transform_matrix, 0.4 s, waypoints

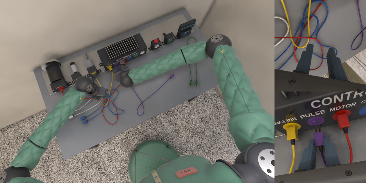R 781 -49 41, 68 -1 -73, -2 -100 0, 17. L 628 104 110, -24 -31 -92, -56 -73 39, 28. Base. Camera 316 57 1141, 24 -13 -96, -45 -89 1
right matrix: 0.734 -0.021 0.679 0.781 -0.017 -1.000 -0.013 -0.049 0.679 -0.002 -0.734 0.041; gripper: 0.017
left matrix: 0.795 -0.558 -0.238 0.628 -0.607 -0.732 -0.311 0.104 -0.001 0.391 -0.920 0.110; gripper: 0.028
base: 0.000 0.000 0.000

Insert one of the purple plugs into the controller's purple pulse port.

right matrix: 0.730 -0.021 0.684 0.791 -0.014 -1.000 -0.016 -0.049 0.684 0.002 -0.730 0.044; gripper: 0.000
left matrix: 0.795 -0.558 -0.238 0.628 -0.606 -0.732 -0.311 0.105 0.000 0.392 -0.920 0.110
